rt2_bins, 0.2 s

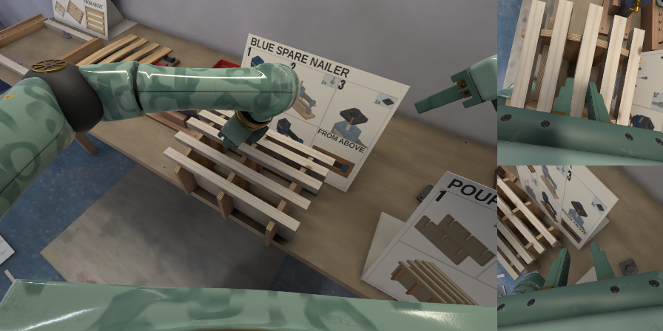R 422 -309 330, 42 23 -88, 48 -88 0, 33. L 455 47 177, 24 41 -88, 86 -51 0, 21. Base. Head 3 57. Camera 102 -20 603, 55 4 -84, 5 -100 -2

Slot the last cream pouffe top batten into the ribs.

0 128 128 128 128 128 128 178 128 128 123 128 128 128 254 128 128 128 128 128
